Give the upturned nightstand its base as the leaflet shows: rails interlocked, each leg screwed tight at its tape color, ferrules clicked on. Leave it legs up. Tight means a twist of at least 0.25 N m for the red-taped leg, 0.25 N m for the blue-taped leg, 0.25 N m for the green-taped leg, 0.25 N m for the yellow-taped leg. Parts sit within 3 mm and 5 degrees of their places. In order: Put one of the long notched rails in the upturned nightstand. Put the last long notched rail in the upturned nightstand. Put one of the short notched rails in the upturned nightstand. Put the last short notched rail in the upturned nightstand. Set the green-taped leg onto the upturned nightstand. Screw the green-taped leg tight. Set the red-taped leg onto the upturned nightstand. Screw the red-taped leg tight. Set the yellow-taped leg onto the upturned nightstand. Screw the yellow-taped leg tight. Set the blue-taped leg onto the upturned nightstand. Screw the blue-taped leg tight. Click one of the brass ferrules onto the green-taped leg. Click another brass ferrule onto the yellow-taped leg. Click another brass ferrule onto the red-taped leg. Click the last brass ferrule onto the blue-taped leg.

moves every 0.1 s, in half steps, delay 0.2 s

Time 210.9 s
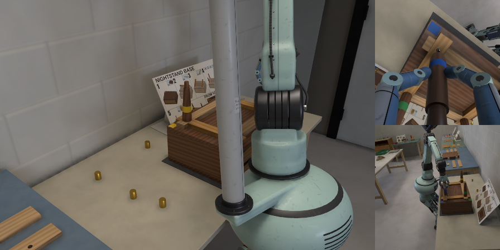C528 R581609556499600501444500417024t500480646i517510646m483510646e558501485

hold
hold
hold
hold
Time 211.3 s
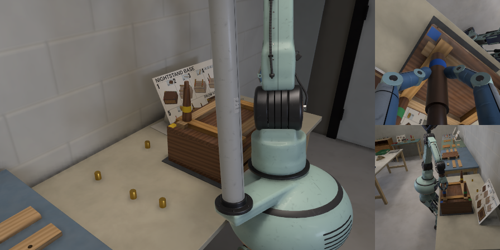C528 R583612555500600501446501416024t500480646i517510646m483510646e559502486

R499500502t500519490i479486488m520485487
hold
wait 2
R499504497
R499508497
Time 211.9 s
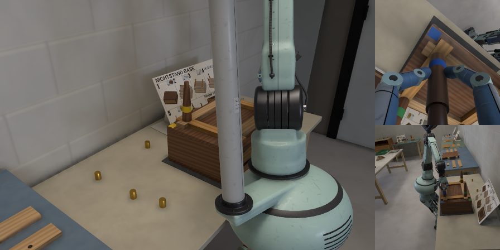C528 R583612556500600501445501416024t500480646i517510646m482510646e559502486

R499506497
hold
R500500500501500498500
hold
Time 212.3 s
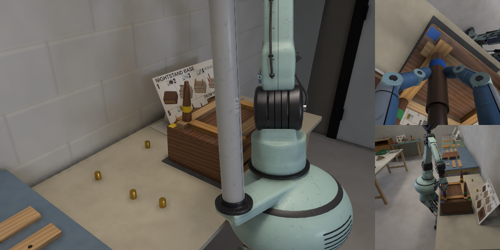C528 R582613555500600501445501416024t500480646i517510646m482510646e559502487

hold
R500504500498500499500
R500508500
R500510500
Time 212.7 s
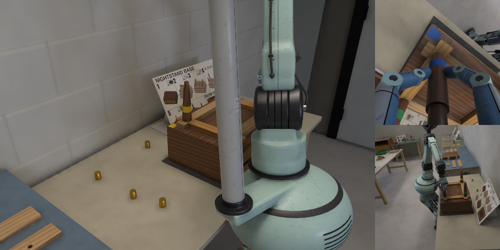C528 R582613555501600501445502416024t500480646i517509646m482510646e559502486

R500510500
R500510500
R500508500
R500504500
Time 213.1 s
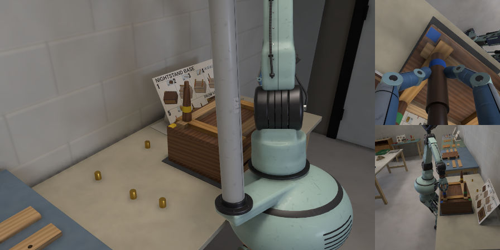C528 R582615555501600501445501416024t500480646i517509646m482510646e559503488

hold
hold
R500502500500510500500t500528483i469480476m530480476
R500502500500528500500t500534477i462477467m537476467
R500502500500564500500t500534476i462477466m537476466
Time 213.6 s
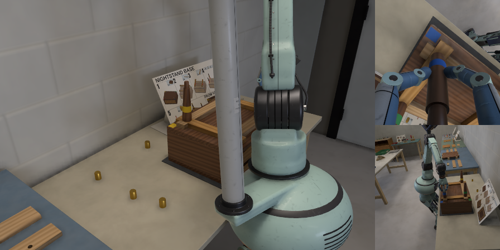C528 R582616555501600501445501416024t500480646i517510646m482510646e559503488

R500502500499598502500t500534476m537476466
R500502500499616502500i462477466
R498502499500620500500
R498502499500620500500
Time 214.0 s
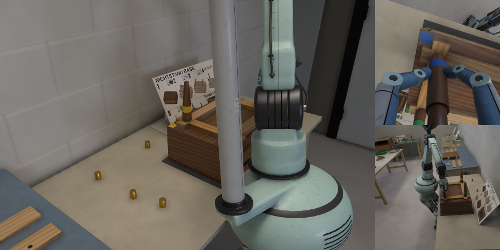C528 R583616555501600500414501448023t500481645i517509646m483510645e559503488

R498502499500618500500
R499502502499620502500
R499502502499618502500
R500502500500618500500
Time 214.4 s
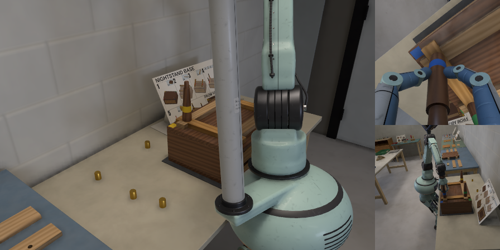C528 R582616555500600500406500534023t500481645i517509646m483511645e559503489

R499502502500620500500
R499502502500620500500
R499502502500618500500
R499502502500620500500
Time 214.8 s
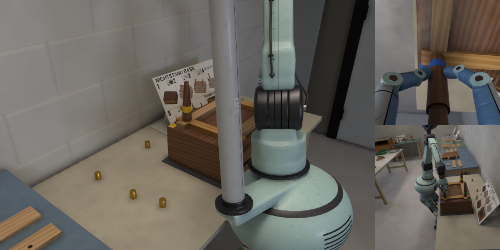C528 R582616555499600500467500594023t500481645i517509646m483511645e559503489

R500502500500618500500
R500502500500620500500
R500502500502620501500
R500502500502620501500
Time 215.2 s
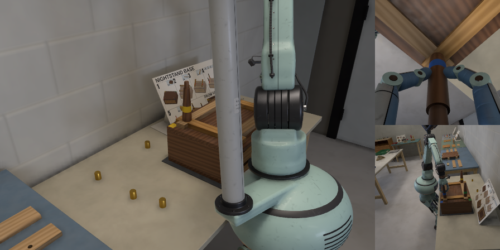C528 R582616555499600501552500585023t500481645i517509646m483511645e559503488

R500502500500620500500
R500502500500618500500i461477465m536474466
R500502500500620500500
R500502500500620500500
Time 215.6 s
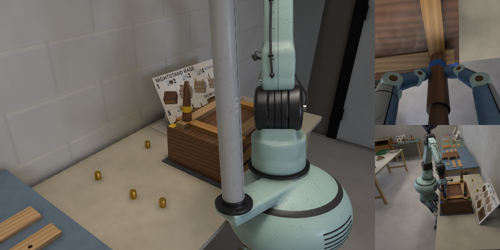C528 R582616555500600502599500514023t500481645i517509646m483511645e559503488

R500502500499618502500
R500502500499620502500
R500502500500618500500
R500502500500616500500
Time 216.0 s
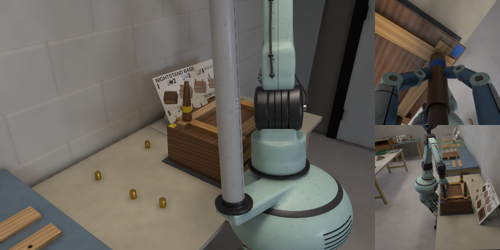C528 R582616555501600502573501431023t500481645i517509646m483511645e559503488

R500502500500610500500
R500502500500570500500
R500502500500526500500
R500502500500504500500
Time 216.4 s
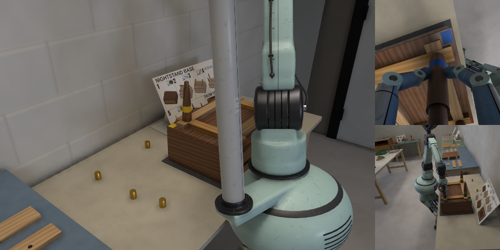C528 R583617555501600501496501400023t500481645i517509646m483510645e559503488

hold
hold
Rt500526484i469482476m530480477
R500502500500496500500t500510496i488493494m511492494
R500502500500488500500t500499500i501500500m499500500
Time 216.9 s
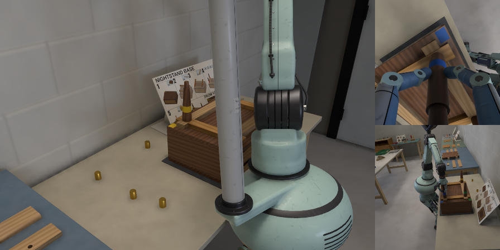C528 R583617555501600501483501401023t500481645i517509646m483510645e559503488

R500502500500476500500t500497500i502501500m498501500
R498502499500438500500t500496500i504502500m497503500
R497502501500400500500t500493500i507504500m495504500
R499500502500384500500t500492500i507504500m494503501
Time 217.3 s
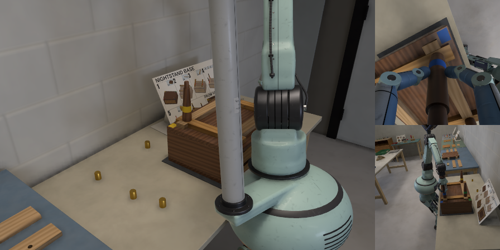C528 R583617555501600501498501400028t500478646i519511646m480511646e559503488

R500500500500380500500t500495501i505503501m496501501
R500500500500380500500t500499501i502501501
R500498500500380500500
R500498500500380500500i499500500
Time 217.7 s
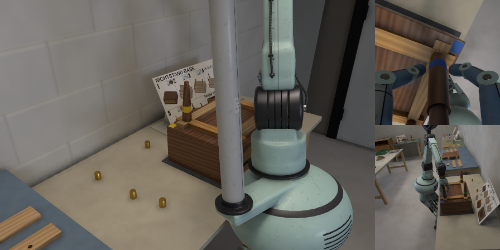C528 R582617555501600501575500434042t500471646i526515647m475514646e559503488

R501500498500380500500
R501500498500378500500
R500500500500378500500
R500500500500382500500
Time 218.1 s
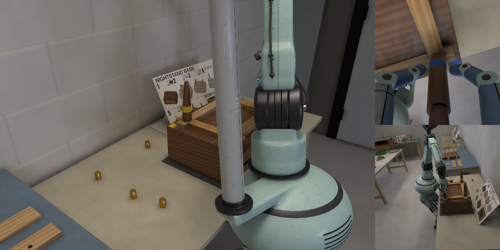C528 R582617555500600501599500517042t500472647i525515647m475514646e559503488

R500500500498380499500
R500500500498380499500
R500500500500378500500
R500500500500380500500
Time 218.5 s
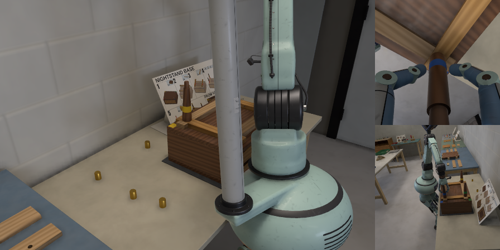C528 R582617555500600501548499588042t500472647i525515647m475514646e559503488

R500500500500380500500
R500500500500380500500
R500500500500380500500
R500500500500380500500
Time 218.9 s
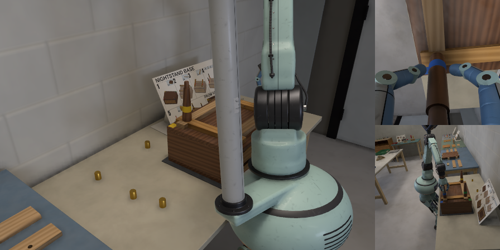C528 R582617555500600501462499592042t500472647i525515647m475514646e559503488

R500500500500378500500
R502500501501380498500
R500500500501382498500
R500500500500380500500
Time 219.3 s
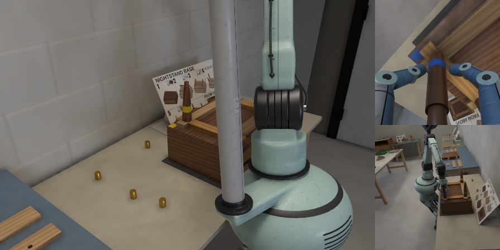C528 R582616555499600501404499527042t500472647i525515647m475514646e559503488

R500500500500378500500
R500500500500378500500
R500500500500390500500
R500500500501430498500
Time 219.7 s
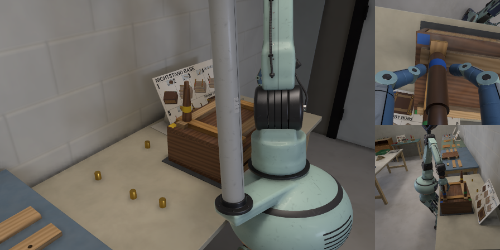C528 R582617555500600500419500442042t500472647i525515647m475514646e559503489

R500500500501474498500
hold
hold
Rt500506500i495497500m504498500
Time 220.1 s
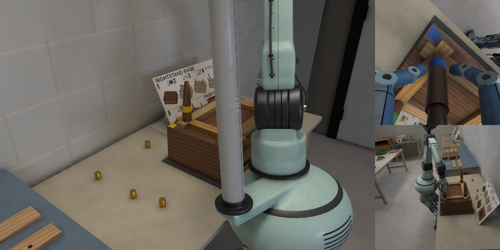C528 R582616555500600501451501413042t500472647i525515647m475514646e559503488

R500500500500502500500
Rt500506500i495497500m504498500
R500500500500502500500t500506500i495497500m504498500
Rt500506500i495497500m504498500
R500500500500506500500t500500499i495497500m504498500
